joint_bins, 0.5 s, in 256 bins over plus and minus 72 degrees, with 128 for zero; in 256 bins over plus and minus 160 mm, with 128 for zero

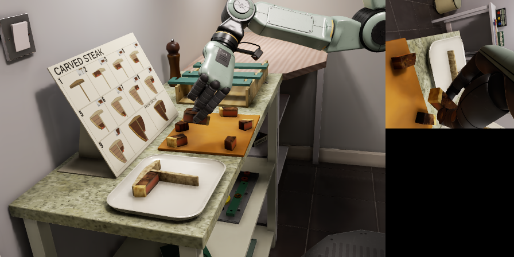R joints -22 -2 108 36 -77 -103, 482 281 92, 55 17 -82, -38 92 -6, 5, tips 20 39 148, 21 73 150, 8 53 77, -13 50 69. Torso joints 731. Camera 156 1116 437, 35 -85 -39, -93 -35 -7

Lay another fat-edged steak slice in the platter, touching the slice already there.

106 117 131 99 173 172 0 128 128 128 128 128 128 128 129 127 128 129 128 128
